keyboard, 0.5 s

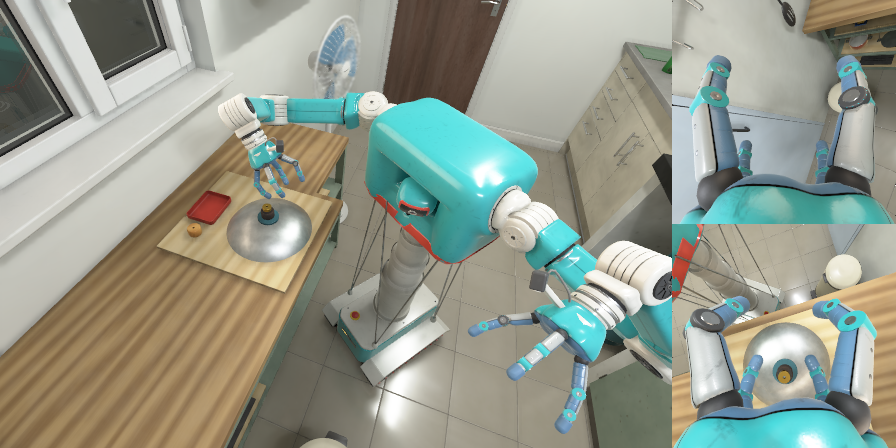R -108 594 654, 49 81 -32, -87 45 -20, 87, tips 0 -54 123, 47 0 123, 0 47 123, -47 0 123. L 278 466 148, -71 54 -46, -52 5 86, 126, tips 0 73 123, 73 0 123, 0 -73 123, -73 0 123. Base. Camera 847, 4 75 66, 100 -6 0

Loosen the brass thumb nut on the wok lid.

R> a43 f44 w43 i28 e46 j9 x36 thumb 0 16 0 index -16 0 0 middle 0 -16 0 ring 16 0 0 L> a2 B 0 0 0.1
